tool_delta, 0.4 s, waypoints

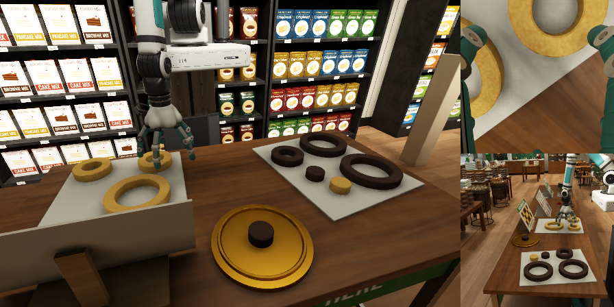R -197 333 625, 1 100 0, 98 -1 18, 156, tips 0 -86 147, 82 -26 146, 50 70 147, -51 70 147, -81 -26 146. Base. Camera 431, -1 48 87, 100 1 0

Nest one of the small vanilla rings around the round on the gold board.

R574439515500501504501t500500500i500500500m500500500r500500500l500500500 B500500500
